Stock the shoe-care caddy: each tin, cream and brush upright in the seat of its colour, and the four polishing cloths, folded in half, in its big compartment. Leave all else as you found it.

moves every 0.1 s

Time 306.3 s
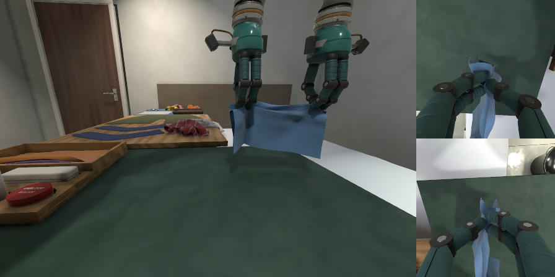C514 R559506343500600500511500401000t500492645i512507646m488507645e607461287 L516506341500600500488500599000t500509645i512494646m488494645e455452298 E500515

B499521505
B499524506
B498528506
B498531507
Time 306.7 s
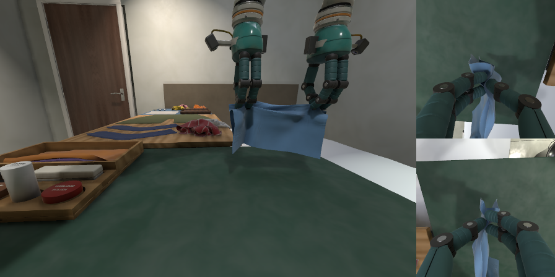C515 R566504343500600500509500400000t500492645i512507646m488507645e611459285 L522504342500600500491500600000t500509645i512494646m488494645e459450301 E500515

B498533508
B498535508
B498537508
B498538509
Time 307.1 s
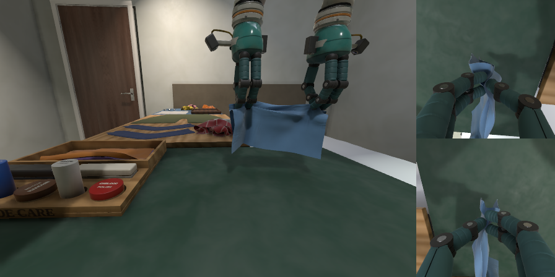C515 R562505342500600500508500400000t500492645i512507646m488507645e608460284 L519505341500600500492500600000t500509645i512494646m488494645e456451301 E500515

B498538509
B498537509
B498536509
B498535508
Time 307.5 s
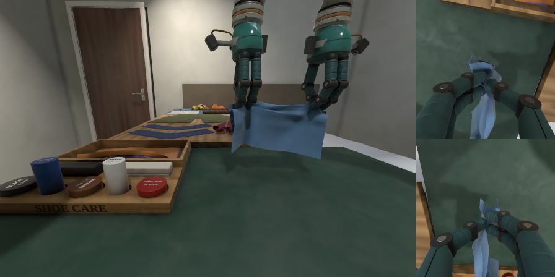C515 R561504341500600500508500400000t500492645i512507646m488507645e608460282 L517504339500600500491500600000t500509645i512494646m488494645e457450299 E500515

B498533507
B498530507
B499526507
B499523505
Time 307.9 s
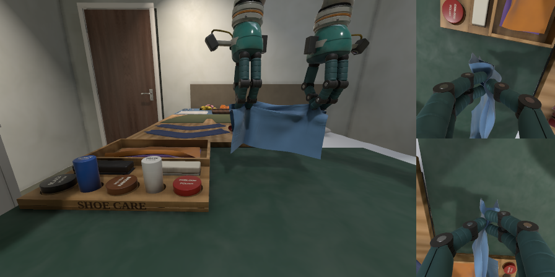C515 R561505342500600500510500401000t500492645i512507646m488507645e609461285 L518505340500600500489500599000t500509645i512494646m488494645e457451298 E500515

B499519504
B499514503
B500509503
B500505501
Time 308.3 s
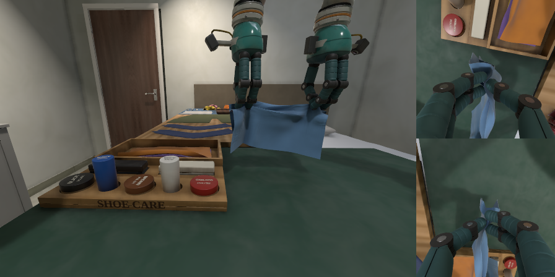C515 R560502343500600500510500400000t500492645i512507646m488507645e607457285 L517502341500600500490500599000t500509645i512494646m488494645e455448300 E500515

hold
hold
hold
hold
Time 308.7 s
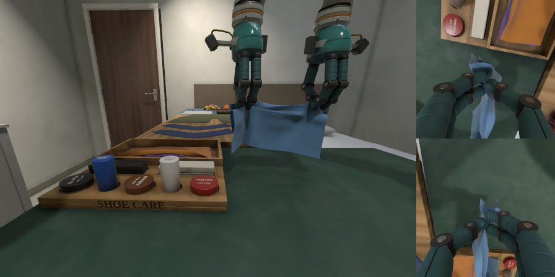C515 R561502343500600500510500400000t500492645i512507646m488507645e607457285 L517502341500600500490500600000t500509645i512494646m488494645e455448300 E500515

L500500500
hold
hold
hold
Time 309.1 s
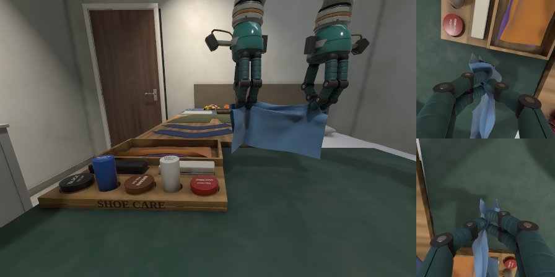C515 R561502343500600500510500400000t500492645i512507646m488507645e607457285 L517502341500600500490500600000t500509645i512494646m488494645e455448300 E500515

hold
hold
hold
hold
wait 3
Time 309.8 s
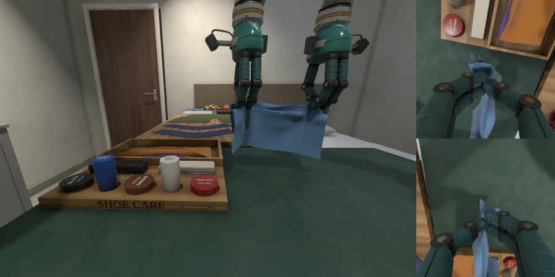C515 R561502343500600500510500400000t500492645i512507646m488507645e607457285 L517502341500600500490500600000t500509645i512494646m488494645e455448300 E500515

R495499501501501500500 L495499502501501500500
R489498503502501500500 L489498505502501500500
R482496504503502500500 L482496508503502500500
R478495505504503500500 L478495510504503500500
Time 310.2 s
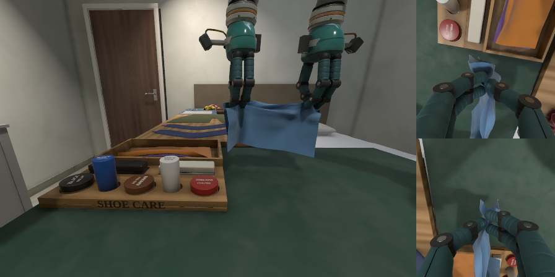C515 R556501344500600503508503400000t500492645i512507646m488507645e605457287 L513501342500600503492497600000t500509645i512494646m488494645e450447300 E500515

R475494506504503500500 L475495511504503500500
R474494506504503501500 L474495511504503500500
R474494506505503501500 L473494511504504500500
R474495506505504500500 L474494511504504501500
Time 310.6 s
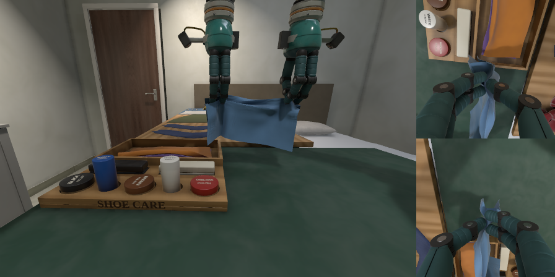C515 R546499346500600509503509400000t500492645i512507646m488507645e599457291 L502499347500600509497491600000t500509645i512494646m488494645e440445300 E500515

R473495507505503500500 L474495511504503501500
R474496508504502501500 L474496511504502500500
R474498510504501501500 L473498512504501500500
R473499511504501500500e479496509 L474499512504500500500
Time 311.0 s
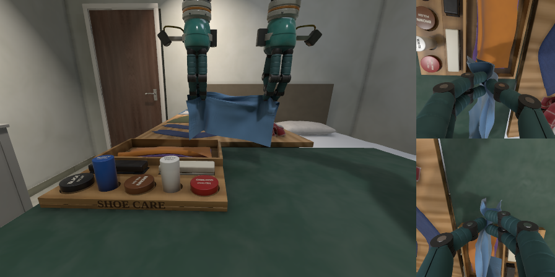C515 R536497349500599515500515401000t500492645i512507646m488507645e591456295 L492497352500599514500486599000t500509645i512494646m488494645e431444300 E500515

R473500511504501500500 L474500512504500500500
R473500511504500500500 L474500511504500500500
R474500511504500500500 L473500511504500500500
R473500512504500500500 L473500512504500500500
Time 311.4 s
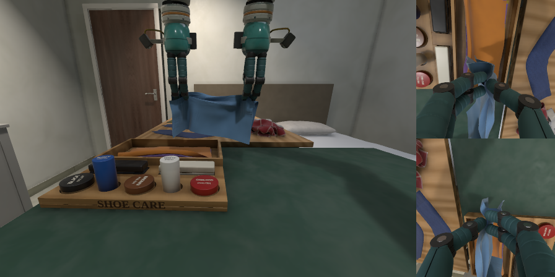C515 R523497355500598521499521402000t500492645i512507646m488507645e581455298 L479497357500598521501479598000t500509645i512494646m488494645e421445298 E500515

R473500512504500500500 L473500512504500500500
R473500511504500500500 L474500512504500500500
R474500511504500500500 L474500512504500500500
R474500511504500500500 L474500511504500500500
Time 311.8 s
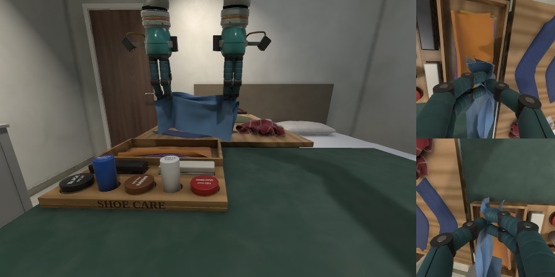C515 R511497360500597526499526403000t500492645i512507646m488507645e570455301 L468497363500596527501473596000t500509645i512494646m488494645e414446296 E500515

R474500512505500500500 L473500511504500500500
R473500512504500500500 L473500512504500500500
R474500512504500500500 L475501512504500500500
R476501511504499500500 L477501512504500500500
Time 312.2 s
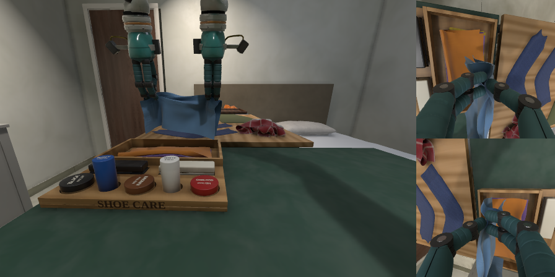C515 R500497365501595532499532405000t500492645i512507646m488507645e558455302 L456497368500595532501468595000t500509645i512494646m488494645e407447293 E500515

R481503511504499500500 L481503511504500500500
R485505511505500501500 L486505511504500500500
R489507511505500501500 L489507511504500500500
R491508512505500500500 L490507512505500500500
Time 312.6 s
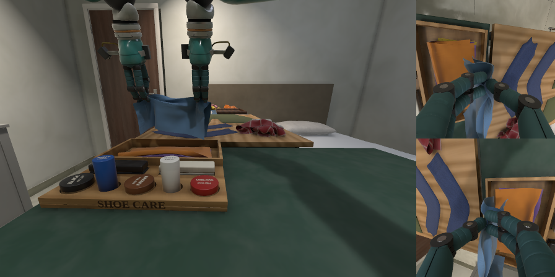C515 R493499370500593538500538407000t500492645i512507646m488507645e551456302 L450499373500593538501462593000t500509645i512494646m488494645e403449292 E500515

R492507511504500500500 L491507510505500500500
R493505508503500500500 L493506508
R496503504502500500500 L497503504502500500500
hold
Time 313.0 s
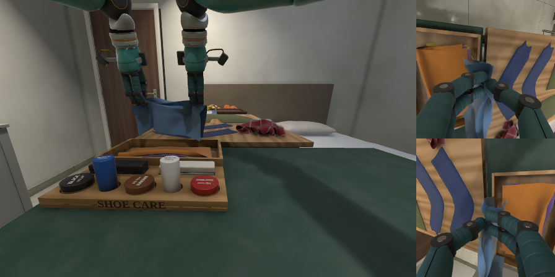C515 R490501374500591542500542409000t500492645i512507646m488507645e547457302 L447501376500591542501458591000t500509645i512494646m488494645e402450292 E500515

hold
L500500500
hold
hold
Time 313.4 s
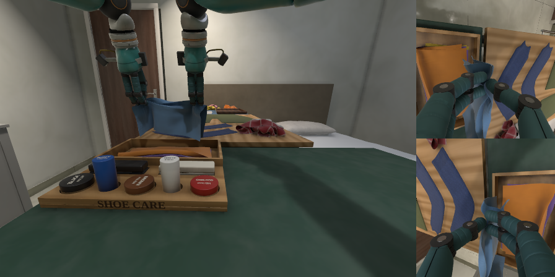C515 R490501374500591542500542409000t500492645i512507646m488507645e547457302 L447501376500590543501457590000t500509645i512494646m488494645e402450292 E500515

hold
hold
hold
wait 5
R500503500 L500504500
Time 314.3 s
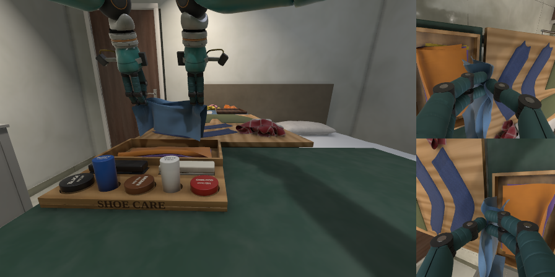C515 R490501374500591542500542409000t500492645i512507646m488507645e548457302 L447501376500590543501457590000t500509645i512494646m488494645e402450292 E500515

R500507500 L500509500
R500509500 L500514501
R500509500 L500514501
R500509502 L500513502e501503501
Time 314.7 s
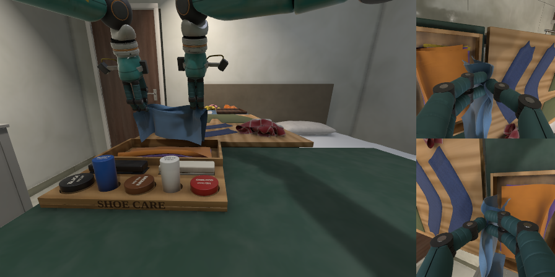C515 R490505374500591542500542409000t500492645i512507646m488507645e548459302 L447507376500591542501458591000t500509645i512494646m488494645e401452292 E500515

R500509503 L500510503e503500502
R500508504 L500508504e503502502
R500507504 L500506504
L500504502
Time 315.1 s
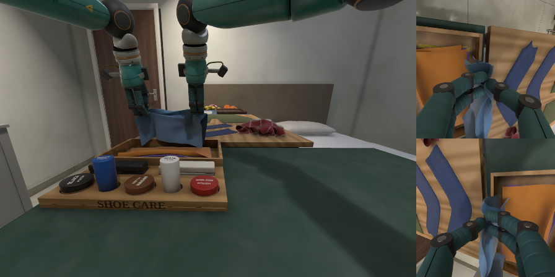C515 R490508376500591542500542409000t500492645i512507646m488507645e547461302 L447510378500590543501457590000t500509645i512494646m488494645e403453293 E500515

hold
R500500500
L500500500
hold
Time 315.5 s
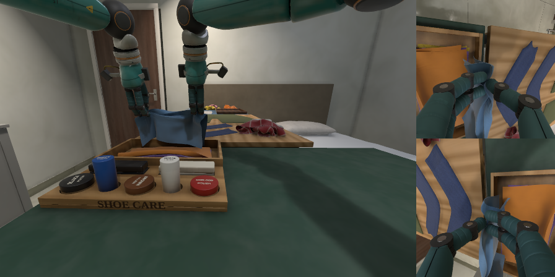C515 R490508376500591542500542409000t500492645i512507646m488507645e547461302 L447510378500590543501457590000t500509645i512494646m488494645e403454293 E500515

hold
hold
hold
hold
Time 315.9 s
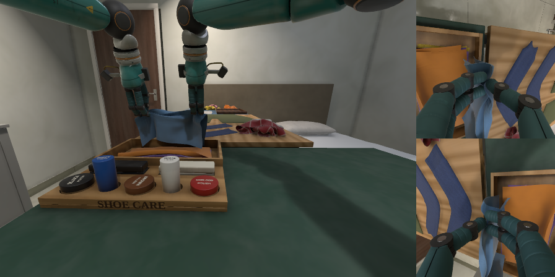C515 R490508376500591542500542409000t500492645i512507646m488507645e547461302 L447510378500590543501457590000t500509645i512494646m488494645e403454293 E500515

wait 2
R500503498 L500504498
R500507496 L500507496
R500509494499500500500e505501501 L500510494499500500500
R500508492 L500509492498500500500
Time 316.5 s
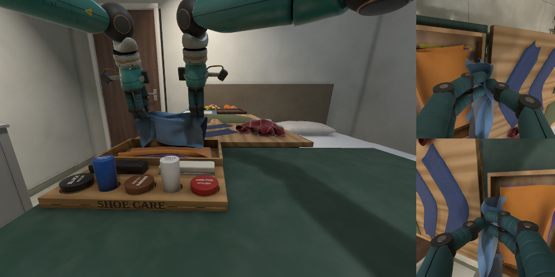C515 R490510374500591542500542409000t500492645i512507646m488507645e548462302 L447512377500590543501457590000t500509645i512494646m488494645e402454293 E500515

R500509490498500500500 L499510490497500500500
R500510489497500500500 L499509489497500500500
R500510489496500500500 L499509489497499500500
R500509489496500500500 L500508489496500500500
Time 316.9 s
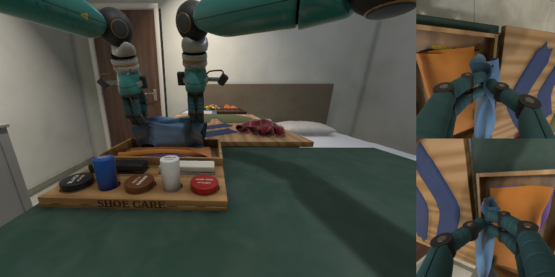C515 R491517369500592539499539408000t500492645i512507646m488507645e551466302 L448519372500592539501461592000t500509645i512494646m488494645e401458291 E500515

R500509489495500500500 L500508489495500500500
R500508490494500500500 L501508489495500500500
R499508490494500500500 L500507490494500500500
R499508490495500500500 L500507491494500500500
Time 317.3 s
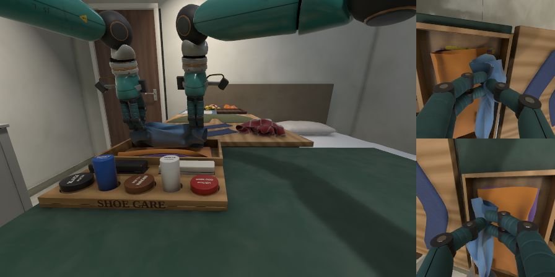C515 R491521365500595532499532405000t500492645i512507646m488507645e552468302 L448522367500595533501467595000t500509645i512494646m488494645e400459291 E500515

R500508491495500500500 L500506492495500500500
R501506493496500500500 L500505493496500500500
R500503496 L500503495
hold
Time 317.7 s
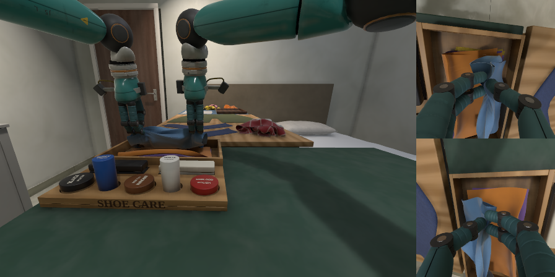C515 R491524361500597526499526403000t500492645i512507646m488507645e552469302 L448525363500597526501474597000t500509645i512494646m488494645e400460291 E500515

R500500500
hold
hold
hold
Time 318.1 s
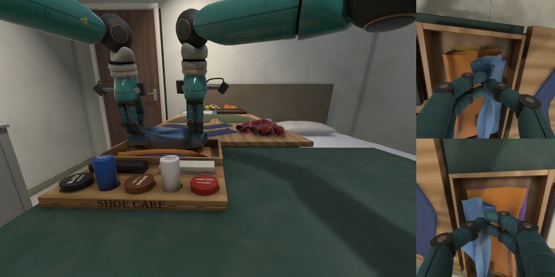C515 R491524361500597526499526403000t500492645i512507646m488507645e552469302 L448525363500597526501474597000t500509645i512494646m488494645e400460291 E500515

R500502497498500500500 L500501497498500500500
R500505494496500500500 L500504494497500500500
R500507491496500500500 L500506492496500500500
R500507490495500500500 L500507490495500500500
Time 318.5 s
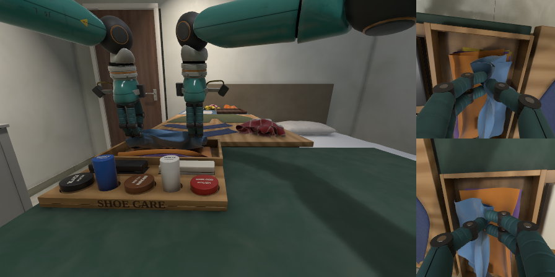C515 R491526358500598521499521402000t500492645i512507646m488507645e552470302 L448527361500598521501479598000t500509645i512494646m488494645e400460291 E500515

R500508490495500500500 L500506490495500500500
R500508490495500500500 L500506490495500500500
R500507491495500500500 L500506491495500500500
R500506492495500500500 L500506491495500500500
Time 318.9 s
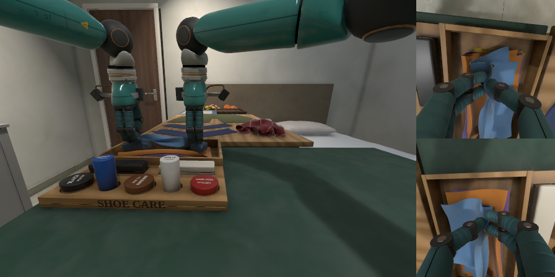C515 R491529354500599514499514401000t500492645i512507646m488507645e552472302 L448529356500599514501486599000t500509645i512494646m488494645e400461291 E500515

R500506492496500500500 L500505492495500500500
R500505492496500500500 L500504492495500500500
R500505493496500500500 L500504493496500500500
R500504494496500500500 L500503494497500500500
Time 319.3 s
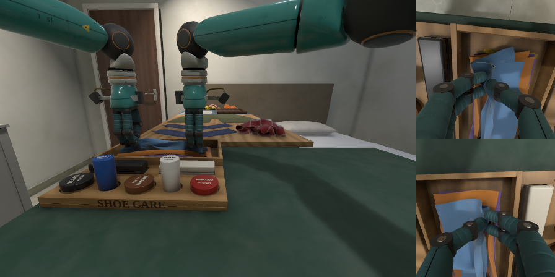C515 R491531351500600509499509400000t500492645i512507646m488507645e552474302 L448531353500600508501492600000t500509645i512494646m488494645e401462292 E500515

R500503496 L500502496
hold
hold
hold
R500496504502500500500 L500497504502500500500
